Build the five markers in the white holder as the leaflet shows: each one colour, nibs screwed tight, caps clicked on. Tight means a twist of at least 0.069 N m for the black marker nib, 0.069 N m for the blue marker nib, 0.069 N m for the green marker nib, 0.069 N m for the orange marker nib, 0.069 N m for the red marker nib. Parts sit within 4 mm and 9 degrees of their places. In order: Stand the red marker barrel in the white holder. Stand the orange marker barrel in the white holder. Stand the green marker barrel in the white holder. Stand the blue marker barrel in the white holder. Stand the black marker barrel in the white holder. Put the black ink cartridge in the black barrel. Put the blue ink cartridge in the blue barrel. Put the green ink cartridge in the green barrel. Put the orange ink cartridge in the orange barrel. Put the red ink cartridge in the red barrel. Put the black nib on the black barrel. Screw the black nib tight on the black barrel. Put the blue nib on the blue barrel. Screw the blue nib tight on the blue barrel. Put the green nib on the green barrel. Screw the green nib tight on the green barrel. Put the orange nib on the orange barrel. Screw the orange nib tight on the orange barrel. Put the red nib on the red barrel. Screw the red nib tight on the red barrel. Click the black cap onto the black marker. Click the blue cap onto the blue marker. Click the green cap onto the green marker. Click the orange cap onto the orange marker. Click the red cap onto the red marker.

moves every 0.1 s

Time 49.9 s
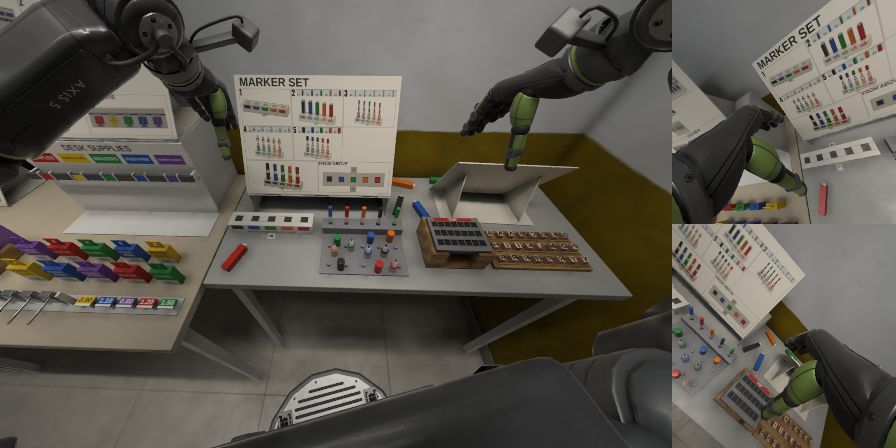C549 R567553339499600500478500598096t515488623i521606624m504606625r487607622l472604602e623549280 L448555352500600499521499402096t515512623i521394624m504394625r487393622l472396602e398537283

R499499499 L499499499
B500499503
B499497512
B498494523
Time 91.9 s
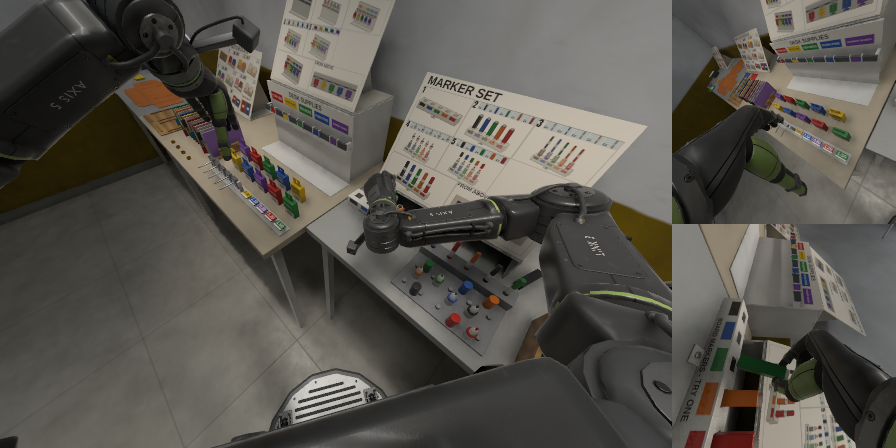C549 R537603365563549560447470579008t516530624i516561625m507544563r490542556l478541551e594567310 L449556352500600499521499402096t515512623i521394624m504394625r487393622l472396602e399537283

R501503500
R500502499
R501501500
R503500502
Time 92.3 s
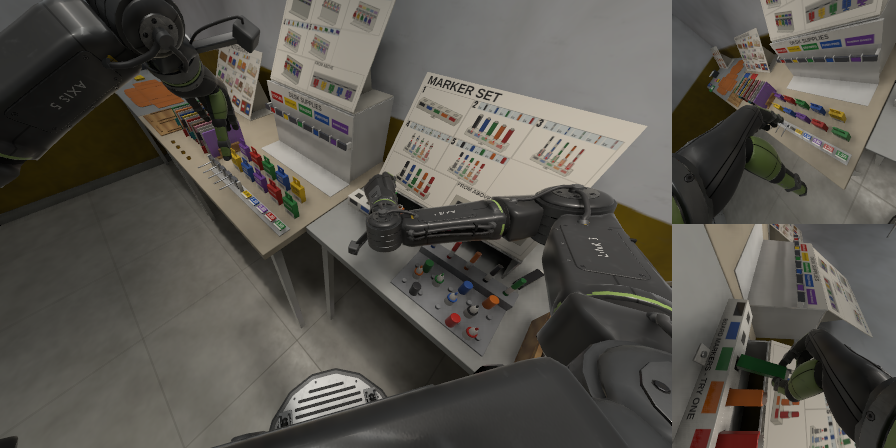C549 R538604365562551560446471579008t516530624i516561625m507544563r490542556l478541551e595568309 L449556352500600499521499402096t515512623i521394624m504394625r487393622l472396602e399537283

R505499503
R505499502
R504499499
R503499496
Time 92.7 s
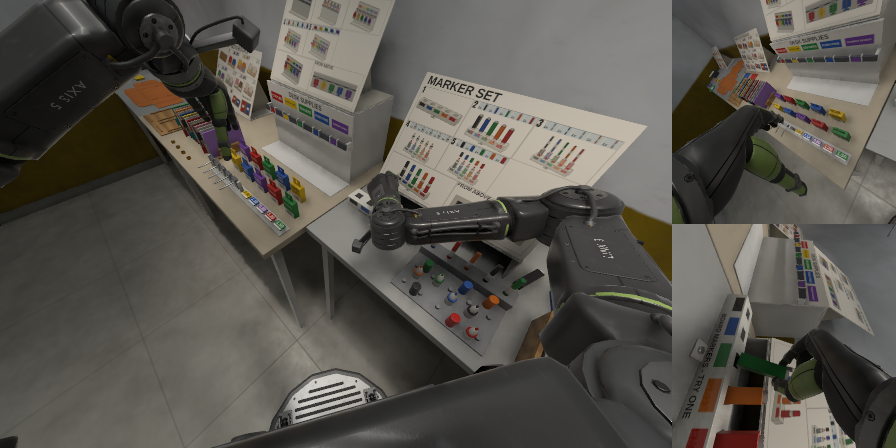C549 R540605366562551560446471579008t516530624i516561625m507544563r490542556l478541551e597567308 L449556352500600499521499402096t515512623i521394624m504394625r487393622l472396602e399537283

R503499495
R502499496500500499500
R498500497500500495500
R494501498500500492500
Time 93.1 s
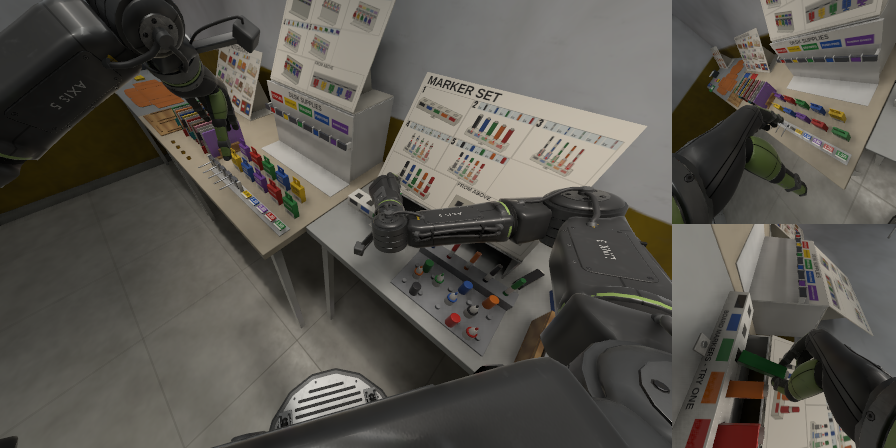C549 R541605365562550560446472579007t517530624i516561625m507544563r490542556l478541551e597568308 L449555352500600499521499402096t515512623i521394624m504394625r487393622l472396602e399537283

R493501499500500492500
R493501500500500492500
R494501499500500493500
R494501499500500494500
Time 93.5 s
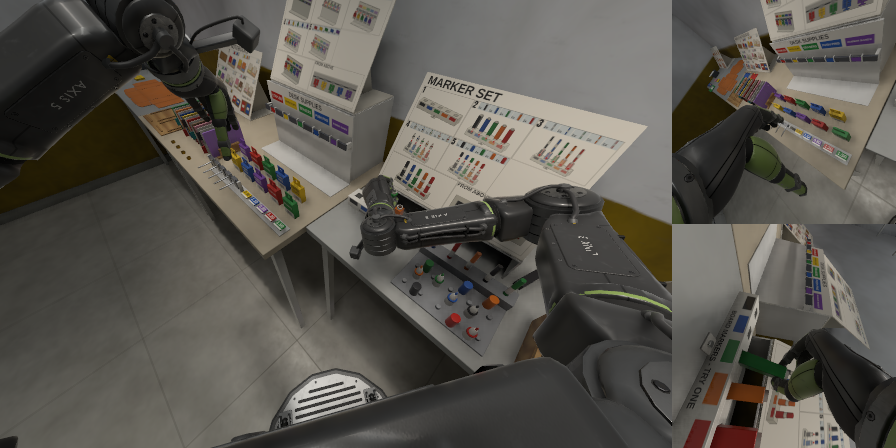C549 R538606365568541560443480579007t517530624i516561625m507544563r490542556l478541551e592569311 L449556352500600499521499402096t515512623i521394624m504394625r487393622l472396602e399537283

R495501499500500494500t499513496m500501500r500501500
R494501499500500494500e490499506
R494501499500500495500e490498506
R495502499500500495500
